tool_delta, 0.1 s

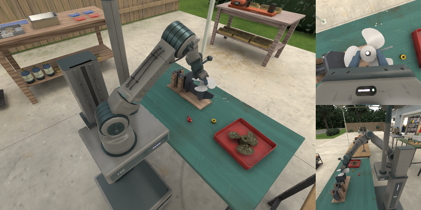R 291 642 858, 46 86 22, 44 0 -90, 46. Base. Camera 1590, -1 71 71, 100 1 0

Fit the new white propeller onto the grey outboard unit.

R499499501500500500524 B500500500
